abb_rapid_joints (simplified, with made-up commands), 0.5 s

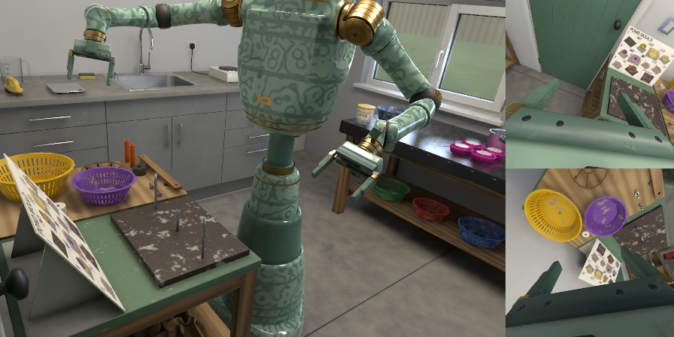R joints 50 74 -51 85 -111 78 114, 483 -475 393, 36 24 -90, -74 67 -12, 110. L joints -37 39 14 118 -136 25 -10, 364 389 284, 86 -18 -48, -13 -98 13, 110. Torso joints 567. Base. Camera 1189 718 677, -75 -53 -40, -61 79 9
T_ROB_R: MoveAbsJ [50.0,73.8,-50.6,85.3,-110.9,78.0,113.8], v10, fine, tool0;
T_ROB_R: g_MoveTo 110.0;
T_ROB_L: MoveAbsJ [-36.6,38.8,14.1,117.8,-136.2,25.1,-9.9], v10, fine, tool0;
T_ROB_L: g_MoveTo 110.0;
Set_torso [566.9];
Set_base [0.0,0.0,0.0];

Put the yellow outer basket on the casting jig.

T_ROB_R: MoveAbsJ [50.1,73.7,-50.6,85.7,-111.2,78.1,114.3], v150, fine, tool0;
T_ROB_L: MoveAbsJ [-36.6,39.2,14.0,117.3,-135.5,24.6,-10.0], v150, fine, tool0;
Set_base [-4.4,-80.5,5.6];
